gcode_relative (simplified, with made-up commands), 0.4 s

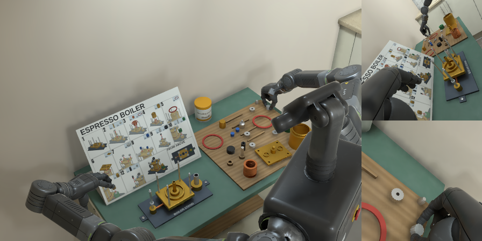R 423 -681 31, 0 0 -100, 94 -34 0, 5, tips 15 32 124, 16 61 125, 6 43 71, -10 40 63, -21 40 57. L 596 193 208, -4 -28 -96, 10 95 -28, 96, tips 15 12 123, 21 -106 124, 4 -106 125, -13 -107 122, -28 -104 102. Base. Camera -147 727 1281, 45 -60 -66, -83 -56 -6

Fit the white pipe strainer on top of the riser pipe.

T1 G91 G1 X0.5 Y-0.2 Z18.8 A0.0 B0.0 C0.0 S0.0
T1 M100 (index) 0.0 -0.9 -0.4
T1 M100 (middle) 0.1 0.1 -2.7
T1 M100 (ring) 0.1 0.0 -2.6
T1 M100 (little) 0.1 0.4 -2.8
